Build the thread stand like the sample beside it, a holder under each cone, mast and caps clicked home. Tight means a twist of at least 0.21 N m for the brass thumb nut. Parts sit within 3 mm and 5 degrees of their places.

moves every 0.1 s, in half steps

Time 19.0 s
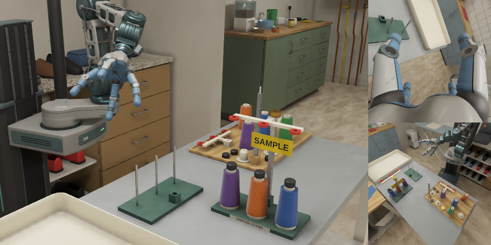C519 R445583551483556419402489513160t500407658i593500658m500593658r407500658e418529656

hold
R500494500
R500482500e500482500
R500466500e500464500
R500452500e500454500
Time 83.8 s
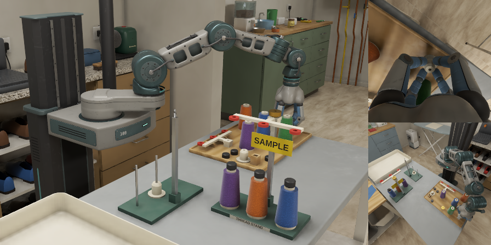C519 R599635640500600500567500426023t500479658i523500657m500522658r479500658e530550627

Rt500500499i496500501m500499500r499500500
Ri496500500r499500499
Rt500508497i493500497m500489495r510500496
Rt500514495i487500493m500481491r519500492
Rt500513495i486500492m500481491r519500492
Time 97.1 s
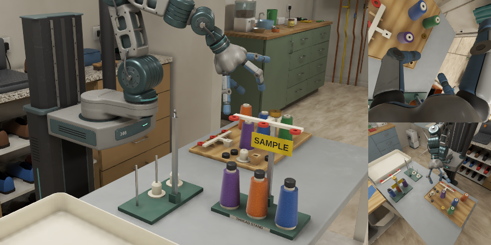C519 R554584587559580513559469426065t500459657i624500638m500543658r376500638e451512601

R535508602518480504500t500507498i497500503m500488497r502500501
R529510607517478506500t500503499i500500501m500494499r500500499
R521516606515478506500t500499500m500501500r499500499
R517520604514478507500i501500499m500504501
R513522605514476509500m500504501
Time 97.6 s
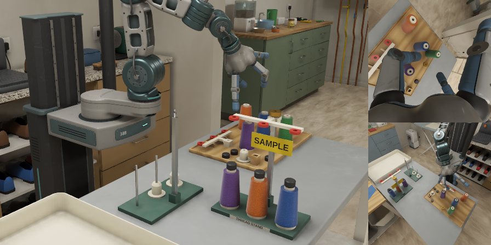C519 R559588612550580533573482434059t500461657i624500638m500539657r376500638e462510600

R508526605514474509500
R504530606514474509500
R502530605514474509500
R501530601514474509500
R500530592512476507500
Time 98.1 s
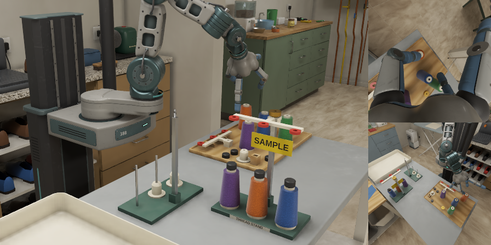C519 R560596643531578554588497453061t500460657i624500638m500540657r376500638e479511601

R500536564509484503500
R500540534506492502500
R500530513
R501516503
hold
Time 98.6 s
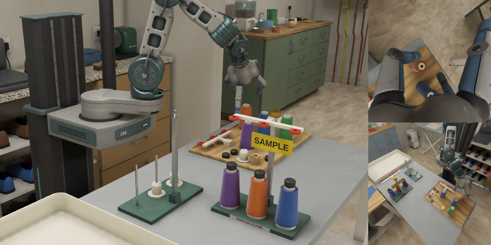C519 R560603651527577558591500458061t500460657i624500638m500540657r376500638e488512603

hold
hold
hold
R498522499
R496546499
R498560499
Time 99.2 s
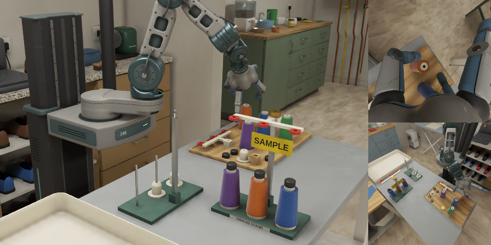C519 R560610650527577558591500458061t500460657i624500638m500540657r376500638e491513603

R498562499
R500554500
R500542500
R500524500
R498512499
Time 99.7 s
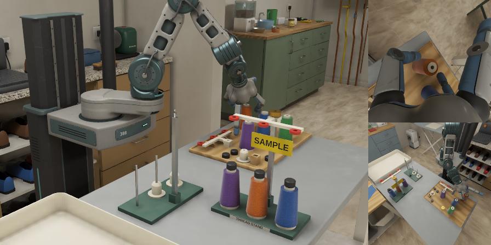C519 R560621650527577558591500458061t500460657i624500638m500540657r376500638e499517603

R498504499500498500500
hold
R500498500500500500500
hold
R500500500t500504500m500495500
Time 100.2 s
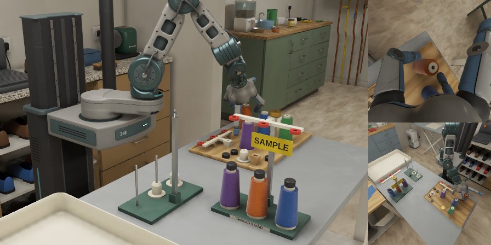C519 R560621650526577558591500459061t500460657i624500638m500540657r376500638e500517603

hold
Rt500504500
Rt500504500m500495500
Rt500504500m500496500
Rt500504500m500496500
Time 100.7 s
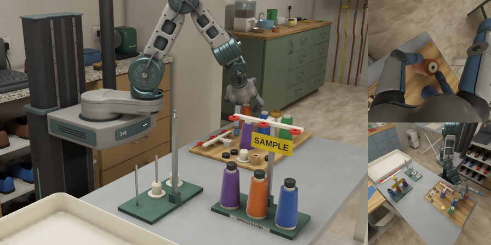C519 R560621650526577558591500459048t500466657i624500638m500534657r376500638e500517603

Rt500504500m500496500
Rt500504500m500496500
Rt500504500m500496500
Rt500504500m500496500
Rt500499500m500499500
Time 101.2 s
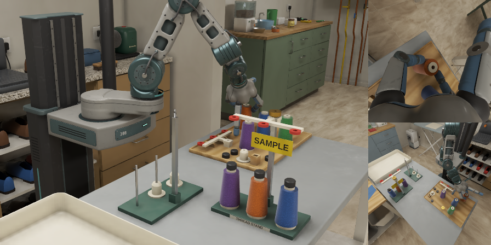C519 R560621650526577558591500459038t500472657i624500638m500529658r376500638e500517603

Rt500505498i499500501m500491496r503500502
Rt500510495i496500504m500482492r507500506
Rt500514493i493500506m500478489
Rt500513494i493500506m500479490r507500505
Ri493500506r507500505
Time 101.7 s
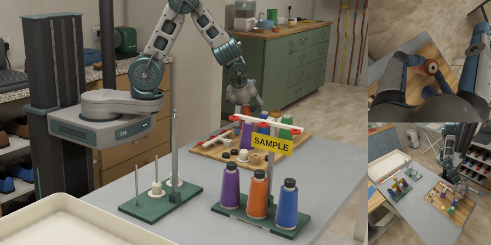C519 R560621650526577558591500459035t500473656i617500644m500527657r384500644e500517603

Ri493500505r507500505
Ri493500505r507500505
Ri494500504r507500505
R500496500i493500504m500478490r507500504
R500476500i494500504r507500504
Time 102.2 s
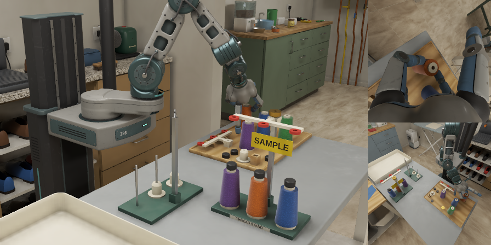C519 R560621650526577558591500459035t500473656i609500650m500527657r393500651e500517603

R499450497i494500503r508500504
R495424490496502499500t500512496i495500503
R494408476492506499500i497500501r506500503
R485412454484510498500i497500502
R479424430476516495500
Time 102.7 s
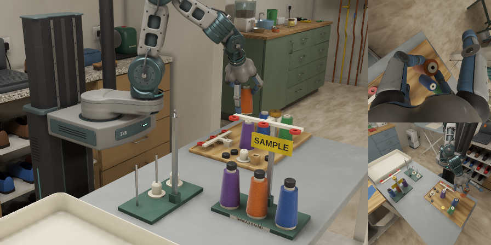C519 R558602645530580552589496455035t500473656i602500654m500527657r402500655e482511603

R475436416470518493500i497500501m500479490
R473442411468520495500i499500500
R473446411469522493500
R471448411469522491500i498500501
R468450407473522492500
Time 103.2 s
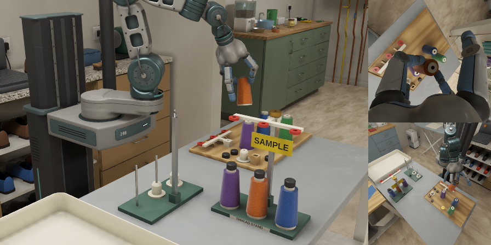C519 R552587621543587523579476443035t500473656i600500655m500527657r403500656e455512604

R467454405477522494500
R463458403481520495500
R461460403485520494500
R459464402489520496500
R456466401492520497500
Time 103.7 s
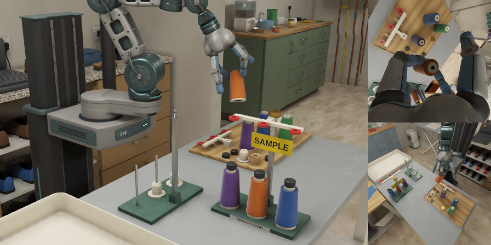C519 R542576596550587501566463434035t500473656i598500656m500527657r403500656e439518606

R453468402497518497500
R453472402501516498500
R451476401504516500500
R449480402506516500500
R444484403509518499500
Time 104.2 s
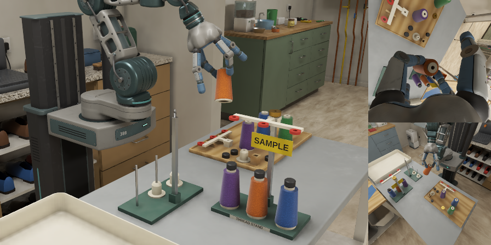C519 R530569570551586495554463424035t500473656i598500656m500527657r403500656e433519604

R441490406511518498500
R438496407514518497500
R435502410515518495500
R430512412517518494500
R427518416520516492500
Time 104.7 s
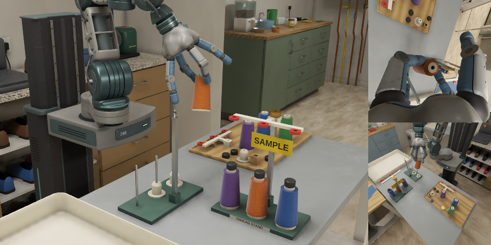C519 R511569543554584498538473411035t500473656i597500656m500527657r403500656e431515596

R423524419522518493500
R423530420522518493500
R423534425522518491500
R422536427524518492500
R426538430524516494500
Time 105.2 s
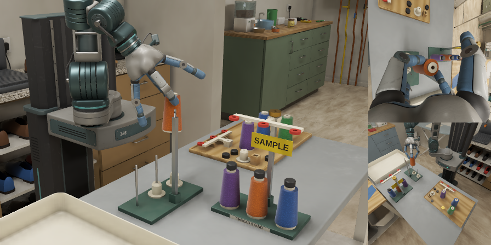C519 R491577523561579506522491403035t500473656i597500656m500527657r403500656e429511579

R434538437521514495500
R456542458514508497500
R477544481507504498500
R493532495
R498516499
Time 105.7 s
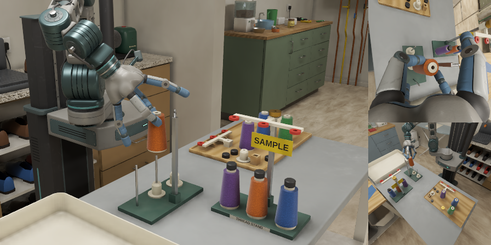C519 R483587516564577510516500401035t500473656i597500656m500527657r403500656e426510565

R500506500
hold
hold
hold
R498520499
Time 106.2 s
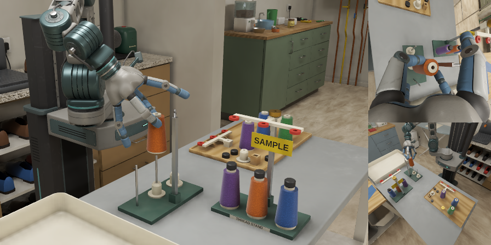C519 R483588515563577510516499401035t500473656i597500656m500527657r403500656e426510565

R497542501
R499562502
R500570500
R500568500
R498560499
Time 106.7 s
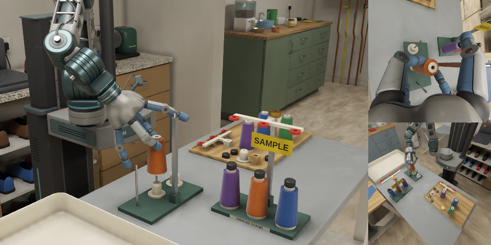C519 R483604515563577510516500401035t500473656i597500656m500527657r403500656e426511559

R497548501
R500542500
R500540500
R500538500
R500532500
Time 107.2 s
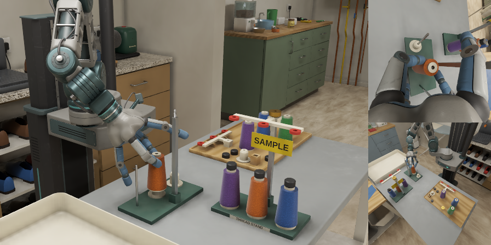C519 R482616516563577510516500401035t500473656i597500656m500527657r403500656e427513551

R499524502
R500516500
R498508499
hold
R500500500
hold
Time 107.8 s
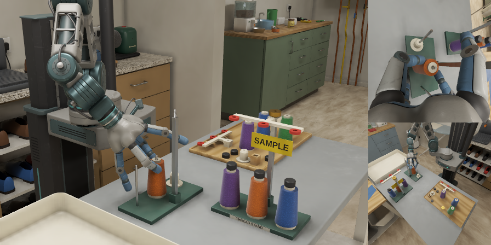C519 R482619516563577510516500401035t500473656i597500656m500527657r403500656e427514547

hold
Rt500507498m500489496
Rt500499500m500499500
Rt500498500m500502500
Rt500496500m500504500
Rt500490500i508500496m500510500r492500496
Rt500490500i515500491m500511500r483500490
Rt500493500i515500491m500508500r482500489
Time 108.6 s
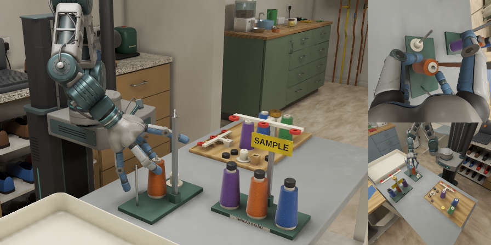C519 R482619516563577510516500401050t500465657i601500654m500534657r399500654e427514547

Ri514500490m500503500r483500488
Ri513500490r488500491
Ri511500492
Rr495500496
Ri504500497
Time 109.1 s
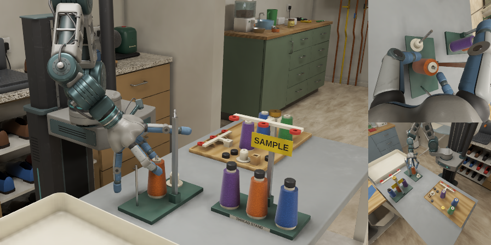C519 R482619516563577510516500401060t500460657i623500639m500539657r377500639e427514547

hold
R500488500
R500466500
R500438500
R502416501
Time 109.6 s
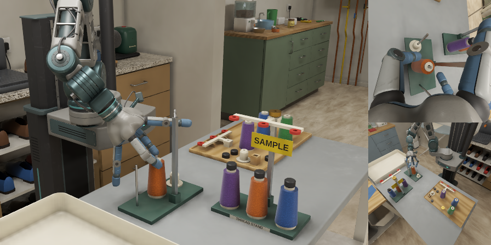C519 R482612516563577510516499401060t500460657i624500638m500539657r376500638e427512553

R506404507
R513398517496500500500
R527402531489498502500t500499500m500501500
R540412547482498504500
R551424559478498507500
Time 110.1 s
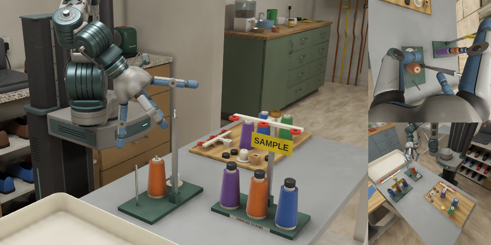C519 R487587521561579503516492402061t500460657i624500638m500540657r376500638e428510577

R556430567476496506500m500501500e496524616
R559438571476496506500
R562442570478496507500
R567450572482494508500
R571460573488490509500
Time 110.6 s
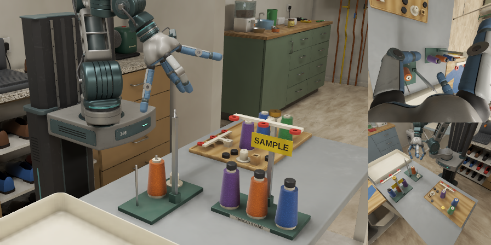C519 R503571539556582489520473406062t500459657i624500638m500540657r376500638e427518601

R576474572495488507500
R579486569504486506500
R581500568512484507500
R581514564519482505500
R582524562525482503500
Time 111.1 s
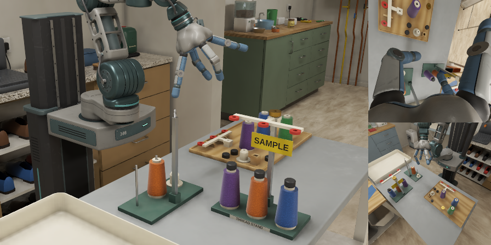C519 R524569558551586501534480408062t500459657i624500638m500541657r376500638e434516597

R582530562527482501500
R579534563527482501500
R574540565525482501500
R566546569519486501500
R556552574511490500500
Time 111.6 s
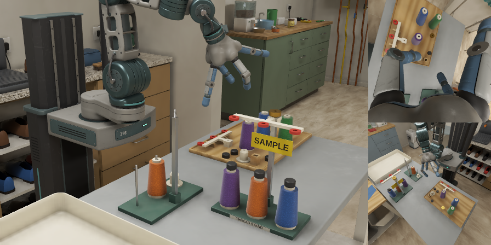C519 R542577574547585525547500412062t500459657i624500638m500541657r376500638e452510585

R548556577504494501500
R539560578497498503500
R532564576492500504500
R526564574492500504500
R519558558493500502500
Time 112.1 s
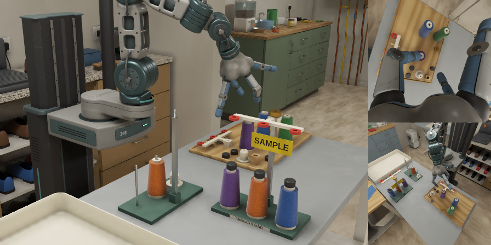C519 R554594597542587526551502414062t500459657i624500638m500541657r376500638e462510590

R511552534496500500500
R505540515
R501522503
R500508500
hold
